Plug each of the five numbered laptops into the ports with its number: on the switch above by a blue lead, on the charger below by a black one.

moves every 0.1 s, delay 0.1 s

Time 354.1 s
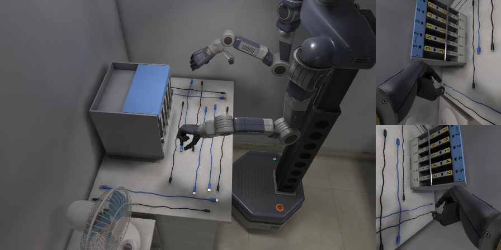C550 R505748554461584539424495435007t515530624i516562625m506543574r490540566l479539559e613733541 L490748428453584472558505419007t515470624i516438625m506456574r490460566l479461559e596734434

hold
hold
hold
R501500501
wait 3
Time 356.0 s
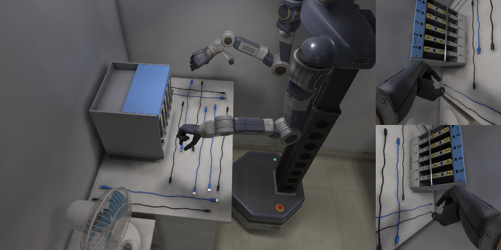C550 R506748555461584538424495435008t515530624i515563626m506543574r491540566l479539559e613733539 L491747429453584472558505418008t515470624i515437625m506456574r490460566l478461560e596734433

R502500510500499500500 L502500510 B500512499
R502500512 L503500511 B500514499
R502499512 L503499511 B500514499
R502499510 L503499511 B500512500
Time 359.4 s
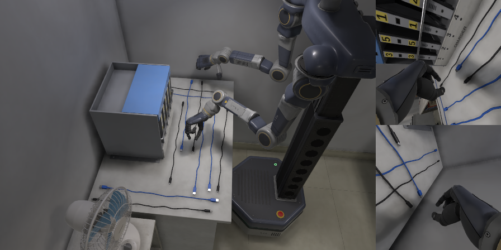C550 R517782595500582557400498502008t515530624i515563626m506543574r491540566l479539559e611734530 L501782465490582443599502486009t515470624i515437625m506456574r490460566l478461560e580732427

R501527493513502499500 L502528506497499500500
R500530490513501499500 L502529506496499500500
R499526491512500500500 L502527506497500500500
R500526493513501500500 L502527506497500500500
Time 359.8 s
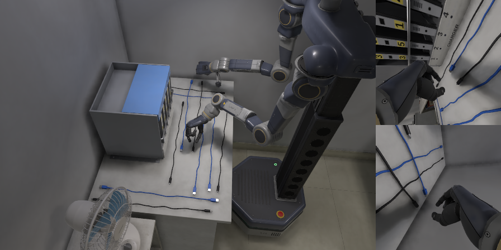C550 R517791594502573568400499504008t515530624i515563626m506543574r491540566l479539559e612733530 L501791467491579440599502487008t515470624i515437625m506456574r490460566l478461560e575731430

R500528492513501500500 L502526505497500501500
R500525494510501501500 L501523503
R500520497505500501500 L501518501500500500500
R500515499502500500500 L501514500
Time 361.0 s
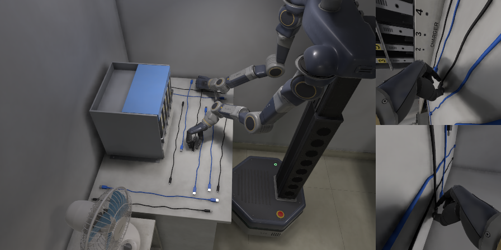C550 R517808591503558581400499504006t514531624i515562626m506543574r491540566l479539559e605733538 L501807469490577437599502487007t514469624i515437626m506456574r490460566l478461560e568727440

Rt501505500i501493500 Lt501495500i501507500
Rt501505500i501492499 Lt501495500
Rt500503500i501491499 Lt501495500i501508499
Rt501504498i502492497 Lt501499499
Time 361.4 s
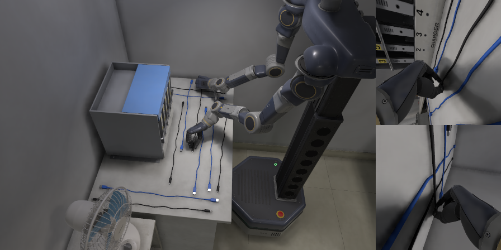C550 R516808591502558581400498504001t514535625i515559627m506543574r491540566l479539559e605733538 L501807470490577437599502487001t514464625i515440627m506456574r490460566l478461560e568727440

Rt501508497i502488496m500500497r499500498l500501498 Lt501495498i502510497m500500499r500500499l501500499
Rt502513495i503485494r500500497l500500497 Lt502491497i503514495m500500497r500500497l501500497
Rm500500497 Lt502489496i503516494
Rm500500497r500500497l501500498 Lm500500497r500500497l501500497
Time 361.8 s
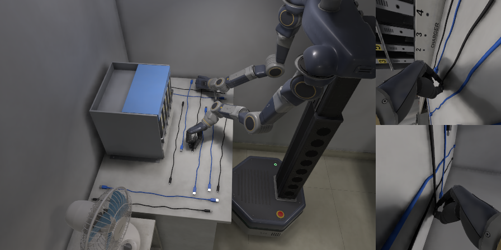C550 R516808591502558581400498504000t515536624i516558626m506543572r490540564l479539557e605733538 L501807469489577437599503487000t515463624i516442626m506456572r490460564l479461558e568727440

R503501499t501511497m500500497r500500497l501501498 Lt501489497m500500497r500500497l501499498
R503499499m500500497l501501498 L503501498m500500497l501499498
R503496500i502485495m500500497r500500497l500500498 L503497498m500500497r500500497l500500498
R502491500 L503492498
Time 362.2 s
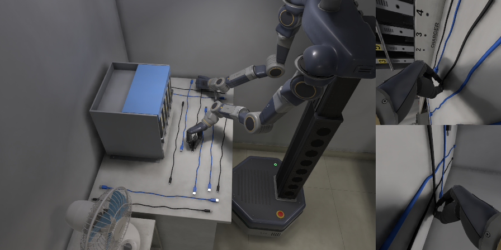C550 R517807591503558581400499505000t515536624i516557626m506544568r491540561l479540555e606733538 L501807469490577437599502487000t515463624i516443626m506456569r490460561l479460555e568727440

R501484499t501509498i501490497m500500497r500501497l500500498 L502485498t502490496i502511496m500500497r500499497l500500498
R501485499t501506498i501493498l500501499 L501485498t502493498i501507498m500500497l500499498
Rt501507498m500501499r499502500 Lt501494498i500506498
Lr500498500l500499500
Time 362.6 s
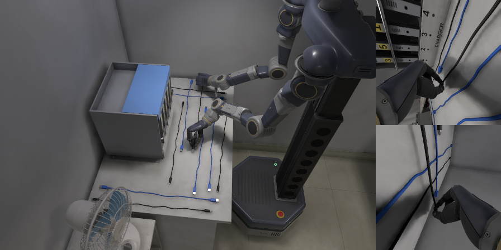C550 R517802591503559581400499505001t515535625i516557626m506544565r491541558l479540553e609734535 L502802469490577437599502487000t515464624i517443626m506456565r490459558l478460553e570728437

Rm500500501l500500501 Lm500500501r500499501
Ll501500501
hold
hold
R501499498
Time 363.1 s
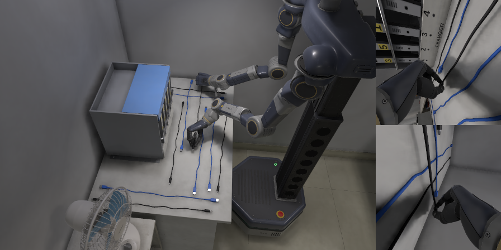C550 R517802591503559581400499505001t515535625i516557626m506544566r490542559l478541553e609733535 L501802469490577437599501487000t515464624i516443626m507456566r490458559l479459553e570728437

hold
hold
hold
hold
R497491492499496500500 L500493497500504500500
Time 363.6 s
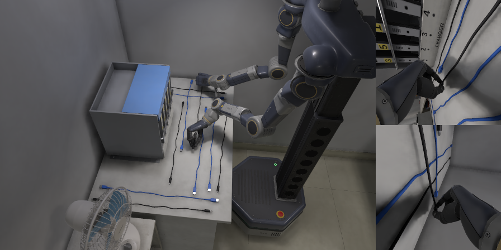C550 R517802591503559581400499505001t515535625i516557626m506544566r490542559l478541553e609733535 L501802469490577437599501487000t515464624i516443626m507456566r490458559l479459553e570728437

R493482484498491500500 L499485495501509500500
R490477475498487500500 L500479492502513500500
R488474468498484500500 L499475491502517500500
R487475465498482500500 L499474490502518500500i501507498m500500501
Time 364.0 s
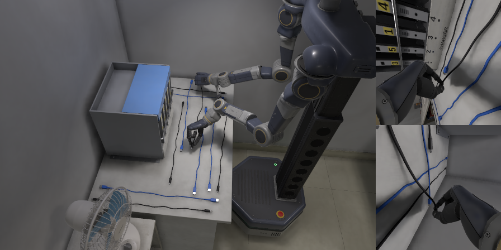C550 R512795582491561579401499489001t515535625i516557626m506544566r490542559l478541553e612733530 L500795467481578440596501472000t515464624i516443626m507456566r490458559l479459553e577731429

R487478464499481500500 L499476490501518500500t501492498i502509498
R488483464499481500500 L499480490500518501500t501491497i502510497m500500499r500499499l500500499
R490487463500482500500 L498483490500519501500t501490497i502511497m500499498r500499498
R491490461500482500500 L498485490500519501500t501488496i501512496m500500497l500499498
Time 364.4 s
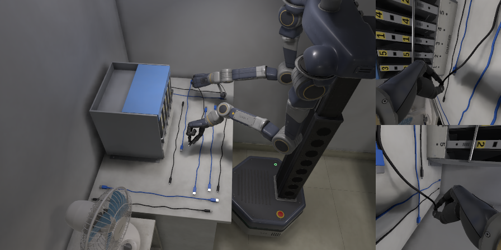C550 R506786566470563572408498462001t515535625i516557626m506544566r490542559l478541553e617733524 L499785463466579449584502446000t515464624i516443626m507456566r490458558l479459553e595734423

R492493460500481500500 L498487490500518501500t501487496i501513496m500499498r500499498
R492495461500481500500 L497491491499518501500m500500498
R493497462501482501500 L496494492499518502500
R493500462501482501500 L495496493499518502500m500500499
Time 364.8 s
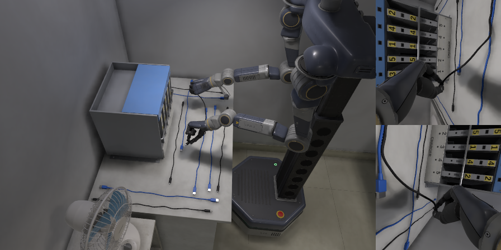C550 R501783548450562561422499438001t515535625i516557626m506544566r490542559l478541553e620732526 L497780459452578461566503425000t515464624i516443626m507455563r490457556l478458551e606733425

R494503463500482500500 L494499494499518502500
R493505464500481500500 L491502495499518502500t502489497i502511496
R493508465500481500500 L489505495499518502500t502488496i502512495
R491511466500482501500 L488508497500519502500t501491497i501508497
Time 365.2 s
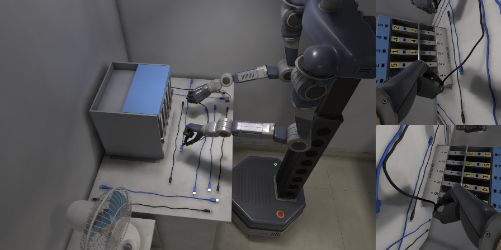C550 R497785531435562545442499418001t515535625i516557626m506544566r490542559l478541553e619733529 L493781457441576474544504410000t515464624i516444626m507455563r490457556l478458551e607733425

R489513468500482501500 L487510498500519503500t501493498i501505498m500500501r499501501l500500501
R487514470500481501500 L485513497500519503500i501506498m500501502l500501501
R485516472500481501500t501508498m500500501r500500501 L484515497500518503500t501494498m500501503r500501502l500501502
R483517476500483501500t501509497i501492497m500501500r501500500 L484516497500516503500
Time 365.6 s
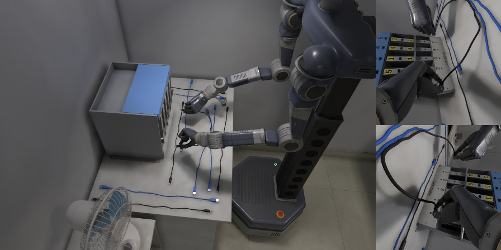C550 R490793515424561523471498404001t515535625i516557626m506544566r490542559l478541553e607734531 L485787456433574494513505401000t515464624i516442626m507456565r490458557l478459552e595734425

R482515481500486501500t502510497i502490497m500500499r500500499l500500499 L487515498500514502500
R486511486500489501500t502512496i502489496m500501498r500501498l500501498 L490512498500511502500
R490508490500493500500t502512496i502488496m500500497 L493508498500507502500
R496504495500496500500t501511497i501489497r500501498 L498503499500504501500
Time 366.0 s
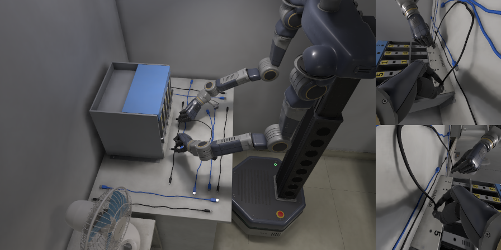C550 R483798508421560510487498401001t515535624i516557626m506545565r490543558l478541552e594732531 L479793456430572506496505400000t515464624i516443626m507456566r490458558l478459553e584733424

R500500499t501507498i501493498m500500499 L501500500
Rm500500501r500500501l501500501
Rm500500502r500499502
Rm500499502l501499502
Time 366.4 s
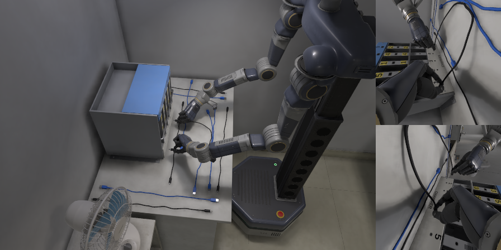C550 R483799507420560508488498401001t515535624i516557626m506545564r490543557l478541552e593732531 L479793456430571507495505400000t515464624i516443626m507456566r490458558l478459553e584733424

Ri501493498m500499502
hold
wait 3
R501499501 L501499501
hold
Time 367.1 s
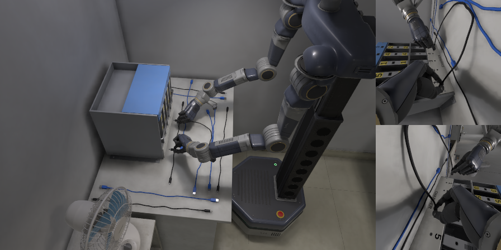C550 R483799508420560508488498401000t515535624i516558626m506544566r490542559l479540553e593732531 L479793456430572507495505400000t515464624i516443626m507456566r490458558l478459553e584733424

hold
hold
R496499500500500502500t501509497i501491497e494499504
R491498500501500503500m500501499l500500499
R494498500501501502500r500500499l500501499
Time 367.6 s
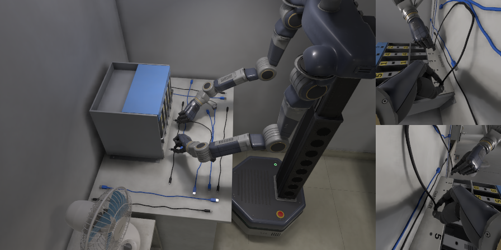C550 R482798508420559508489498401000t515535624i516557626m506544566r490542559l479540553e592732532 L479793456430571507495505400000t515464624i516443626m507456566r490458558l478459553e584733424

R499499499m500501498
hold
hold
hold
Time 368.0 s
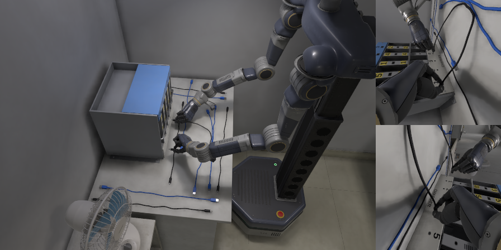C550 R480798508419558509488499401001t515535624i516557626m506545565r490542558l479541552e591732532 L479793456430571507495505400000t515464624i516443626m507456566r490458558l478459553e584733424

R500499500
R499499499
R498499499
R498499500
R498498501
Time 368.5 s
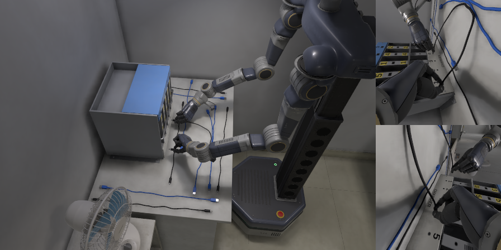C550 R479798507419558509488499401001t515535624i516557626m506545565r490542558l479541552e590731532 L479793456430572507495505400000t515464624i516443626m507456566r490458558l478459553e584733424

R498498501
R497499501500499500500
R497499501t501510497i502490497r500501499l500500499
Rt500512497i502488496m500500499
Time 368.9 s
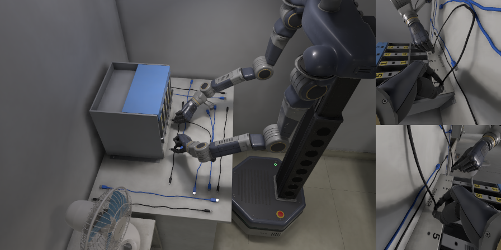C550 R478798508419558509488499401001t516535624i516557626m506545565r490542558l479541552e589731532 L479793456430571507495505400000t515464624i516443626m507456566r490458558l478459553e584733424

Rt500513496i502487495r499501498
Rt500515495i502485494m500500499
Rt500516494i503484494m500500499
Rt500518493i503482493
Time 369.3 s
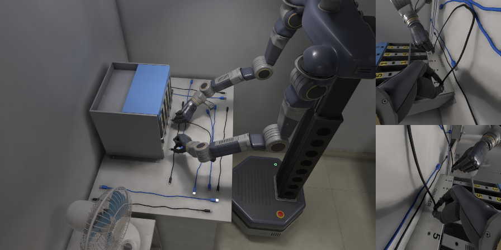C550 R478798508419558509489499401000t516536624i516557626m507545564r490543556l478541551e588731532 L479793456430571507495505400000t515464624i516443626m507456566r490458558l478459553e584733424

Rt500517494
hold
R499497500
R500497500
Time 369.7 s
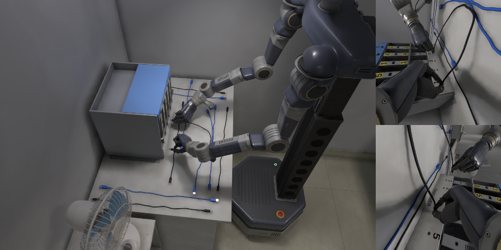C550 R478798508419558509489499401000t516536624i516557626m507545563r489543556l478541551e588731532 L479793456430571507495505400000t515464624i516443626m507456566r490458558l478459553e584733424

R502498500
R504499500499500501500
R505499499t499512496i502487495l500501499
R506499499t499508498i501491498
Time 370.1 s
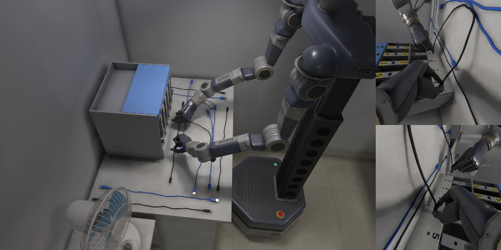C550 R478798508419558508488498401000t515536624i516557626m507545563r489543556l478541551e589731532 L479793456430572507495505400000t515464624i516443626m507456566r490458558l478459553e584733424

Rl501500500
Rt501509497i502491497
Rm500500501r500500501
hold
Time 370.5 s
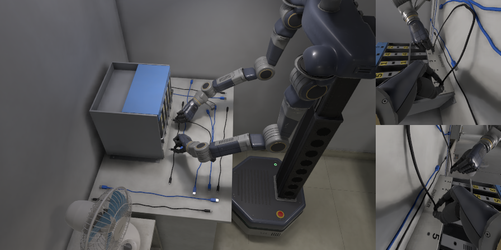C550 R480798507418557508489498401001t514535625i516557627m507545563r489543556l478542551e591732532 L479793456430571507495505400000t515464624i516443626m507456566r490458558l478459553e584733424

hold
hold
R500500500500500499500
R499501500500500498500
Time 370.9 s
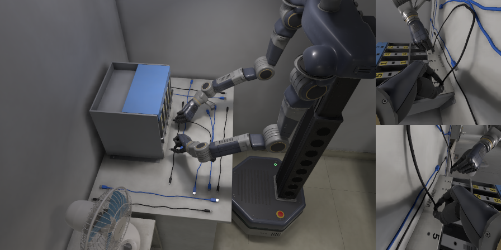C550 R480798507419557508489498401001t514536624i517557626m507545564r490543557l478542551e591732532 L479793456430572507495505400000t515464624i516443626m507456566r490458558l478459553e584733424

R499501500500500498500
R499500500
R498499501
R498499501
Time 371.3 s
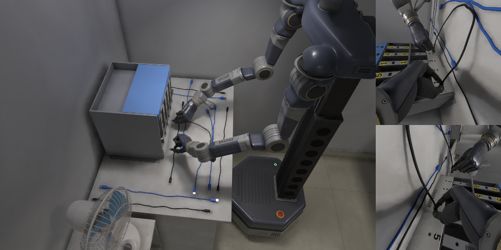C550 R479798507420559508489498401001t514536624i517557626m507545564r490543557l478542551e589731532 L479793456430572507495505400000t515464624i516443626m507456566r490458558l478459553e584733424

R498499501
R497499501500499500500
R496498501500497500500t502510497i501490497l500500501
R495498502500496500500t502511496i501488496
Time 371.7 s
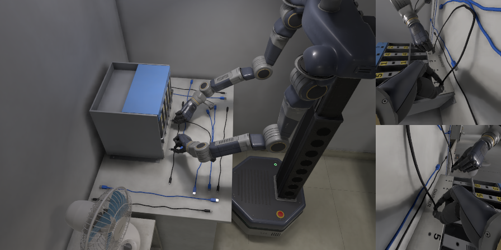C550 R478798507420560507489498401001t515536624i517557626m507545564r490543557l478542551e588731532 L480793456430571507495505400000t515464624i516443626m507456566r490458558l478459553e584733424

R494498503500496500500t501513496i501487496m500500499r500500499l500500499
R493497503500496501500t500514496i502485495l500500499
R494498503t499515495i503483494e491496506
Rt499516494i504481492
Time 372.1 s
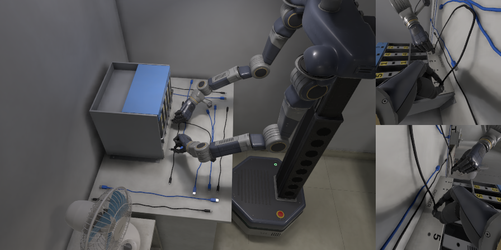C550 R477798508420560502496498400000t518537624i516558626m507545563r490543556l478542551e584730533 L480793456430571507495505400000t515464624i516443626m507456566r490458558l478459553e584733424

Rt498516494
hold
hold
hold
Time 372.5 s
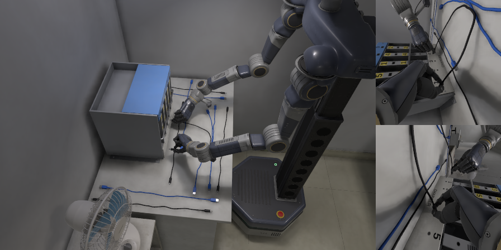C550 R477798508420560502496498400000t518537624i520557626m507545563r490543556l478542551e583729535 L480793456430571507495505400000t515464624i516443626m507456566r490458558l478459553e583733424

R499498500
R500498500t498512496i499484494
Rt499504499i499495499
Rt500499500i500501500
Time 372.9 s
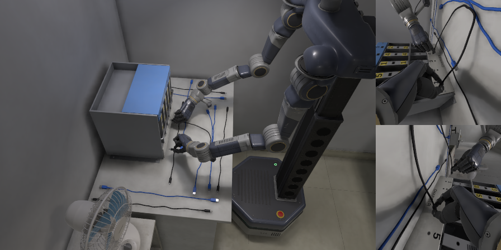C550 R477798508420560502496498400000t518537624i520558626m507545563r490543556l478542551e584730535 L479793456430571507495505400000t515464624i516443626m507456566r490458558l478459553e583733424

Rt501498500i501502500
Rt500497500i501503500
Rt500496500i501504500
Rt499495500i498505499m500499505r500499502l501499504
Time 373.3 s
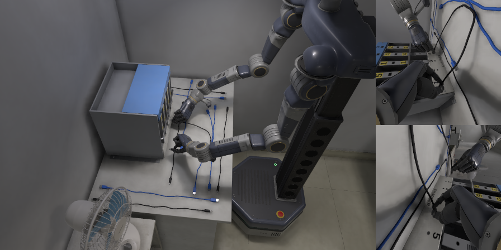C550 R476798508420559502496498400003t518534624i520560627m507545563r490543556l478542551e584730535 L479793456430572507495505400000t515464624i516443626m507456566r490458558l478459553e584733424

R502499500t498497500i496503499m500500506r500498506l500499503
Rt498499500m500500506r500499504l501498506
Rt498500500i497500500m500500506l500500503
Rr500500502l500500503
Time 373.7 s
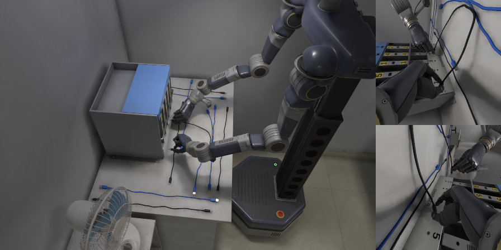C550 R476798508420559502496498400009t517530624i517564626m507545569r490541561l478540555e584730535 L479793456430571507495505400000t515464624i516443626m507456566r490458558l478459553e584733424

R504500499500502500500l500500502
R506502499500503500500m500500502r500500502
R508503499500503500500r500500502
R508502498500503500500r500500502l501500501
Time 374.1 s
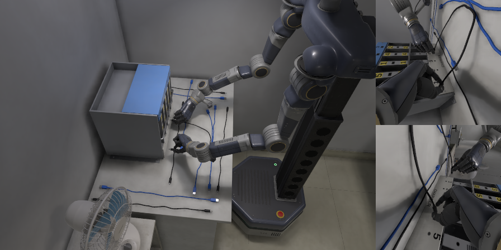C550 R478799508420559504493498400009t515530624i516564626m507544574r490541563l478540558e587731534 L479793456430572507495505400000t515464624i516443626m507456566r490458558l478459553e584733424

R507502498500504500500r500500502
R507502498500504500500
Rr500499501l500499501
R502500500r500499501
